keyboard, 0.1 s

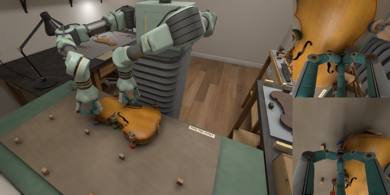R -252 477 492, 0 100 0, 81 0 59, 12, tips 0 -18 131, 10 6 132, -11 4 131. L -94 478 572, 0 100 0, -50 0 86, 9, tips 0 14 131, 11 -4 132, -10 -6 132. Base. Camera 1392, 0 62 78, 100 0 0

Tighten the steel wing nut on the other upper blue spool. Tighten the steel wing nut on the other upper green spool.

R> e12 x12 L> e13 x9
